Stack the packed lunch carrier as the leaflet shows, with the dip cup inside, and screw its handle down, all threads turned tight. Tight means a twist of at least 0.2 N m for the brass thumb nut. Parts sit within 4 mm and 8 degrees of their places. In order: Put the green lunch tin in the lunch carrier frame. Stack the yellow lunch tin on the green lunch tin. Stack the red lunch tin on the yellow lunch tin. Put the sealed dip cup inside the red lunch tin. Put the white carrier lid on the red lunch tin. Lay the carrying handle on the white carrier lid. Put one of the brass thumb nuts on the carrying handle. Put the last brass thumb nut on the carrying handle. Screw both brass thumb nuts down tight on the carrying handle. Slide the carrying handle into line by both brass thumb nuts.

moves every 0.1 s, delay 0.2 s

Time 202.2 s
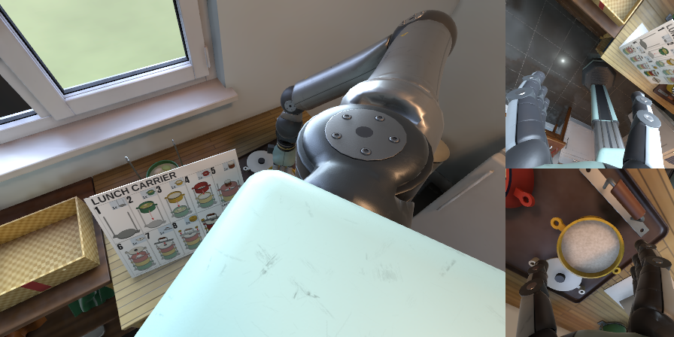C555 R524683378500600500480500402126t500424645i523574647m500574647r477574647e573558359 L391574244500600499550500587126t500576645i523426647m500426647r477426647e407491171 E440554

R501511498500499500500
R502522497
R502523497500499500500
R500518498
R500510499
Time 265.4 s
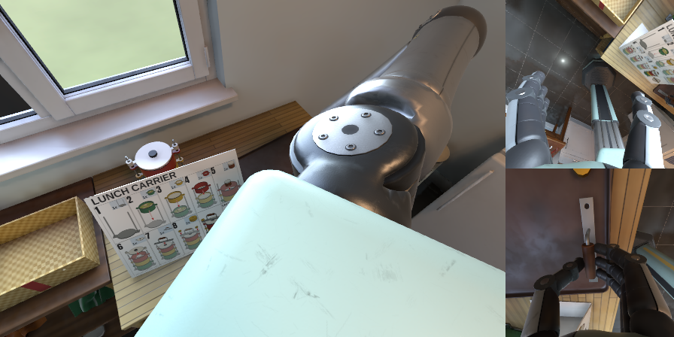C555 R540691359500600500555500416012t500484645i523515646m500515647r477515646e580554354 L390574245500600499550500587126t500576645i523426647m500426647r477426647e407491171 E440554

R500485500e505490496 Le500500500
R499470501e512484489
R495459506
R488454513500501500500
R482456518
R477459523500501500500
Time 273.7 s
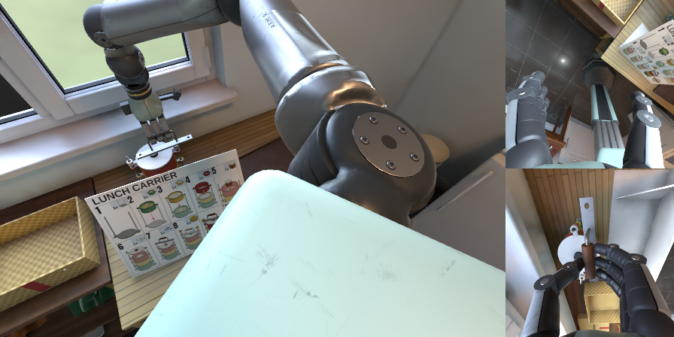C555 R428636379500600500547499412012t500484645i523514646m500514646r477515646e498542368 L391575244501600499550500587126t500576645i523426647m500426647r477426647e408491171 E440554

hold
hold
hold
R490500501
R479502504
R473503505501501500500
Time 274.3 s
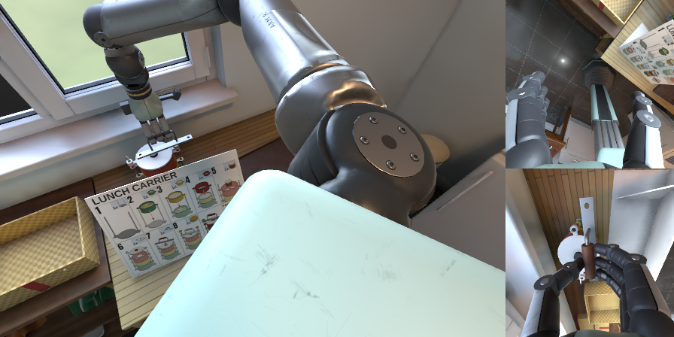C555 R428636379500600499547499412012t500484645i523514646m500514646r477515646e497542368 L391574244500600499550500587126t500576645i523426647m500426647r477426647e408491171 E440554

R473504505
R478504504
R486504502
R494503501
R500503499
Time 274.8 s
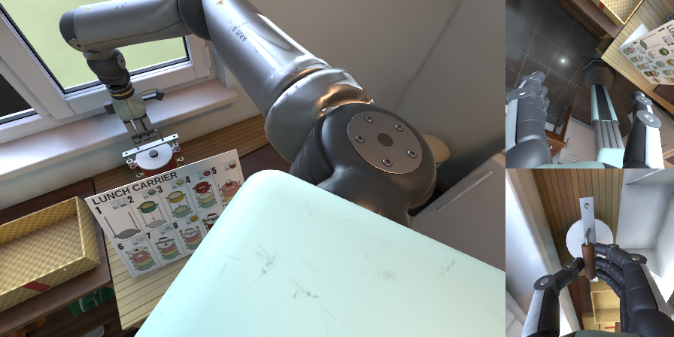C555 R415639382501600500546499411012t500484645i523514646m500514646r477515646e483544362 L391575244501600499550500587126t500576645i523426647m500426647r477426647e409491171 E440554

R502504499
R502505499
R501504499
R501503499
R501501499
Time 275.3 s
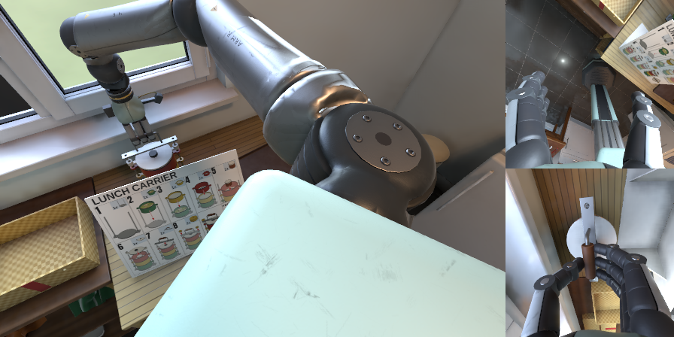C555 R413641382500600500546500411012t500484645i523514646m500514646r477515646e480546361 L391574244500600499550500587126t500576645i523426647m500426647r477426647e408491171 E440554

hold
hold
R501503499
R501507499
R501508499
R501507498
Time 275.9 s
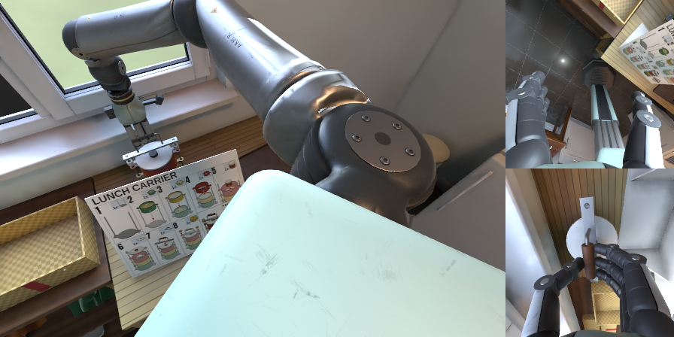C555 R413643383500600500546500411012t500484645i523514646m500514646r477515646e480547361 L391574244500600499550500587126t500576645i523426647m500426647r477426647e408491171 E440554

R501504498
hold
hold
R501499499t500514494i500496499m500491497r500495498
R501499499t500504500i500507503m500500501r500506503
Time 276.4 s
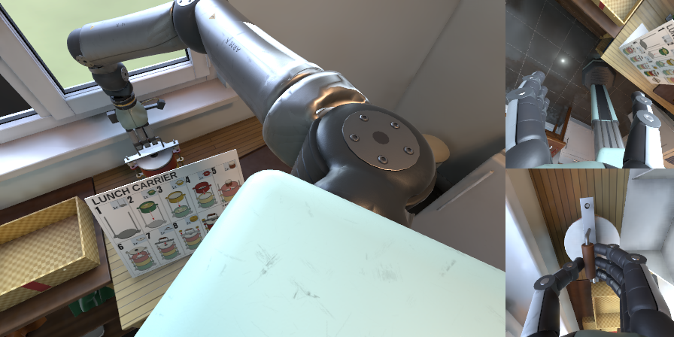C555 R413647382500600500546500411012t500484645i523514646m500514646r477515646e480549360 L391574244500600499550500587126t500576645i523426647m500426647r477426647e408491171 E440554

Rt500482506i500533506m500521505r500535505
Rt500459506i500563498m500546504r500561499
Rt500444500i500575483m500552499r500571485
Ri500552481r500549484
Rt500473494i500527485m500521495r500525487
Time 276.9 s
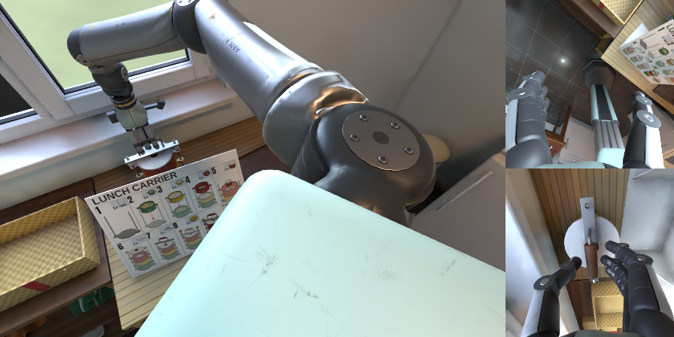C555 R413646383500600500546500411029t500478648i523533652m500525650r477533651e480549361 L391574244500600499550500587126t500576645i523426647m500426647r477426647e408491171 E440554

Rt500486495i500512491r500513491
Rt500492497i500509493r500511492
R503499500t500497498m500500499
R513499506500502500500t500503499m500496499
R525499512500505500500t500507499m500492499
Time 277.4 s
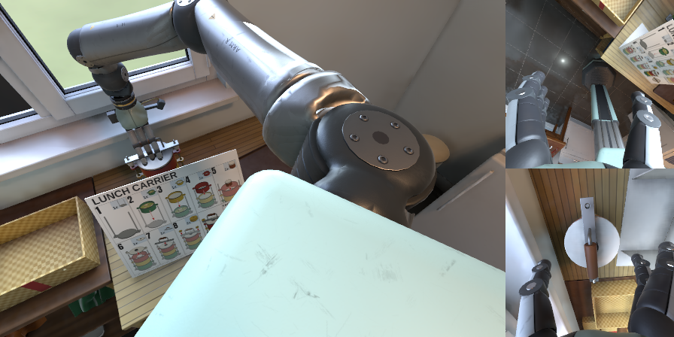C555 R413647383500600500546500411126t500427646i523600632m500573647r477598633e480549360 L391574244500600499550500587126t500576645i523426647m500426647r477426647e408491171 E440554

R538503518500508501500t500509500m500490500
R547507521500509501500t500510500m500490500
R552510521500510500500t500509500m500490500
R552511517500511500500t500507500m500489500e540504512
R552513514500511500500t500506500m500489500e539502509
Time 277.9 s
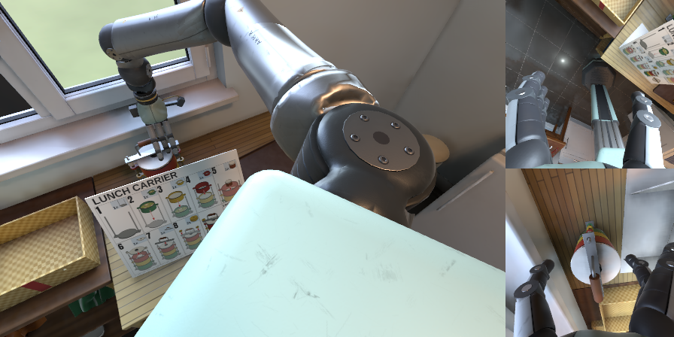C555 R428648390500600500537500407109t500435645i523603629m500562647r477602629e495550368 L391574244501600499550500587126t500576645i523426647m500426647r477426647e408491171 E440554

R552513512500511500500t500506500m500489500e541504508
R552513511500510500500t500507499m500488500
R553513508500510500500t500508499m500488500
R553513506500511500500t500508499m500488500
R553514504500511500500t500508500m500489500
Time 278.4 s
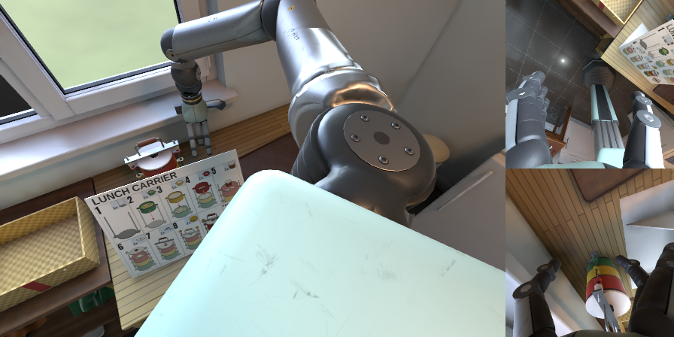C555 R456656399500600500517500401083t500445646i523603629m500546647r477602629e519552373 L391575244501600499550500587126t500576645i523426647m500426647r477426647e408491171 E440554

R553515502500510500500t500509500m500489500
R553515500500510499500t500509500m500495500
R553514498500511499500t500509500m500495500
R553515496500511500500t500510500
R553515494500511500500t500511500
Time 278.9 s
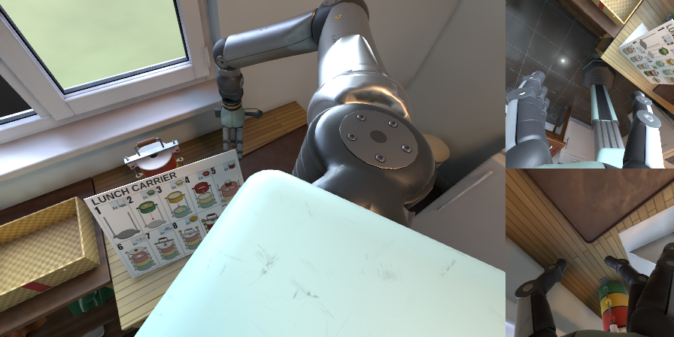C555 R485665402500600500497500400056t500456645i523603629m500530647r477602629e542556372 L391574244500600499550500587126t500576645i523426647m500426647r477426647e407491171 E440554

R553515491501510500500t500501500m500498500
R552515489501510500500t500504499i500498501m500491498r500498501
R553516487500511500500t500502500i500499500m500499500r500501500
R551516486500511500500t500505500m500501500
R551516484500510500500t500505500
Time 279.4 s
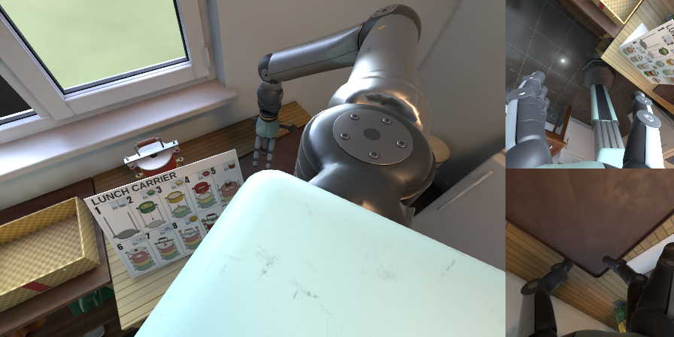C555 R514674399500600501476501403043t500465645i523602629m500526647r477602630e564558364 L391574244500600499550500587126t500576645i523426647m500426647r477426647e407491171 E440554

R550516482500510500500i500501500m500496499r500500501e527499481
R549515480500511500500i500500501m500501500r500501500
R548515478501511500500i500500501
R548516476501510500500e516491487
R546516475500510500500e509487493
